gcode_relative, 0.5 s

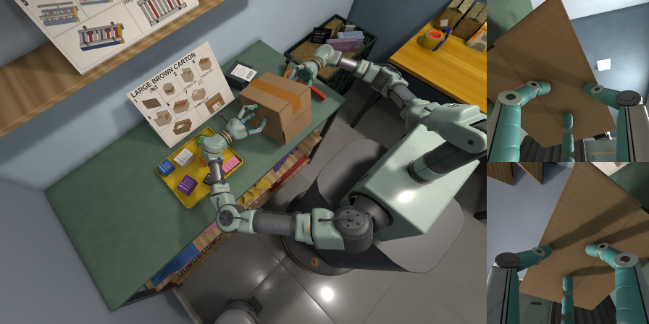R 565 -136 995, -2 100 -5, -34 -5 -94, 61, tips 0 -36 145, 35 20 146, -35 20 146. L 566 72 995, 0 -100 -5, 35 -5 94, 61, tips 0 37 145, 34 -20 146, -34 -20 147. Base. Camera 165 466 1782, 33 -24 -91, -68 -73 -5

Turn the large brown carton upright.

T1 G91 G1 X-4.9 Y-2.7 Z4.2 A3.7 B28.2 C-3.3 S67.9
T1 M100 (thumb) 0.0 -1.8 0.5
T2 G91 G1 X-5.8 Y0.5 Z4.9 A-4.3 B28.2 C2.8 S68.1
T2 M100 (thumb) 0.0 1.6 0.2
